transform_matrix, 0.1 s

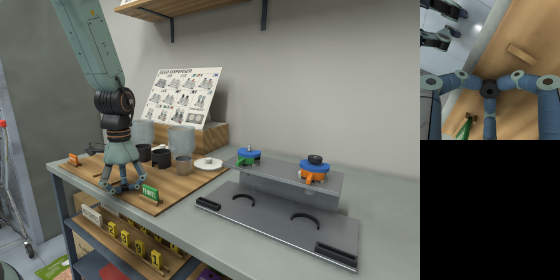R 335 77 11, 0 0 -100, 100 -2 0, 23, tips 0 -20 132, 17 9 132, -16 9 132. Base. Camera 15 -434 311, 80 54 -26, 56 -83 0
matrix: 0.017 1.000 -0.003 0.335 1.000 -0.017 -0.004 0.077 -0.004 -0.003 -1.000 0.011; gripper: 0.023; thumb: 0.000 -0.020 0.132; index: 0.017 0.009 0.132; middle: -0.016 0.009 0.132
base: 0.000 0.000 0.000

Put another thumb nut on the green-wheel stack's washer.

gripper: 0.007; thumb: 0.000 -0.013 0.128; index: 0.007 0.004 0.126; middle: -0.006 0.004 0.125
